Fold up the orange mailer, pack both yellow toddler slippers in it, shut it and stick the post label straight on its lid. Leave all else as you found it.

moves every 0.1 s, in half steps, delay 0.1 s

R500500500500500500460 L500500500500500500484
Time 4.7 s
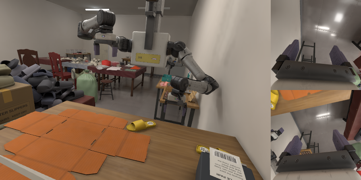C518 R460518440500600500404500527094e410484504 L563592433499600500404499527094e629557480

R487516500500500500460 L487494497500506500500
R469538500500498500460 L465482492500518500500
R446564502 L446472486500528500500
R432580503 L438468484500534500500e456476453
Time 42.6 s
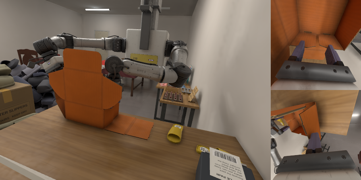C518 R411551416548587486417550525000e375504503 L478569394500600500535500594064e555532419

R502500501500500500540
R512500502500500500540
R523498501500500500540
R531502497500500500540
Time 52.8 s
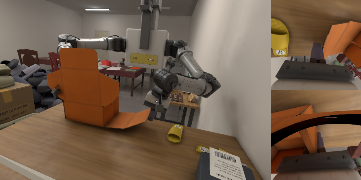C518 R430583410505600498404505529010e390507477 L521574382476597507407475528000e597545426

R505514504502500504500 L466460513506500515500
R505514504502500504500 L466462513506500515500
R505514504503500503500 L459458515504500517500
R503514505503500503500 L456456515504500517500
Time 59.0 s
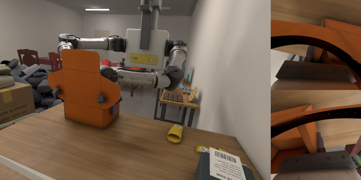C518 R430583411499600500405499530010e391507476 L478581394513599496405513529016e549538423

L499502502498500496492
hold
L499506502496500489500
L499508502494500485500
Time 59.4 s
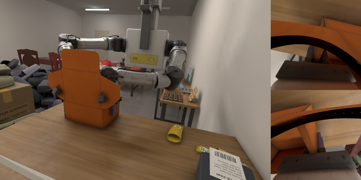C518 R430583411500600500405500530009e391507476 L478581394512599496405512530015e549538423

L499508502496500489500
L500506503500500497500
L500506503502500504500
L500504503504500508500
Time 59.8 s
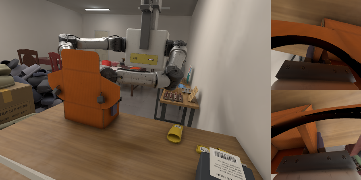C518 R430583411500600500405500530009e391507476 L478581394511599497405511530014e550539423

L503504503504500508493
L504502501502500507494
L506502500500500503495
L506502500500500497495
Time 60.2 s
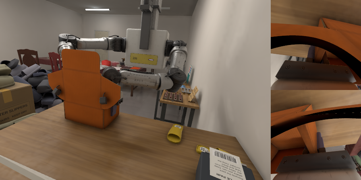C518 R430583410500600500404500530010e391507476 L478581394501600500405501530009e554541423

L503502500500500497495
L503502500498500496495
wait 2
L503508500498500496508
L503514500
L503520500
L503528500
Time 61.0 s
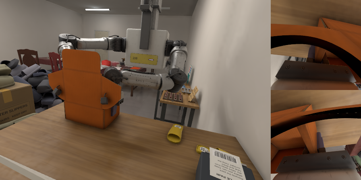C518 R431583410500600500404500530009e391507476 L478581394500600500404500530009e554541423

L504532501
L504528501
L504528501
L504528501
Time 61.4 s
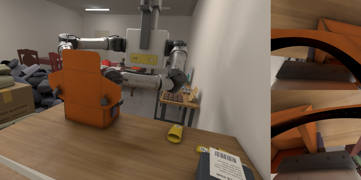C518 R431583410500600500404500530009e391507476 L478583394501600499404501529010e553542424

L504530501
hold
hold
R504506498500500500531 L505518507501500496540
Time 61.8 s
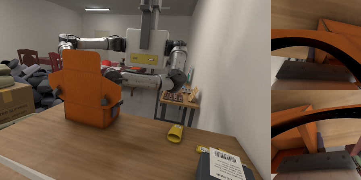C518 R431583410500600500404500530009e391507476 L478583394501600499404501529010e553542424

R507506495500498500500 L507508511501500496540
R507504495 L507504511500500497540
R505496497 L505494509500500497540
R504468498 L501466508500502497540
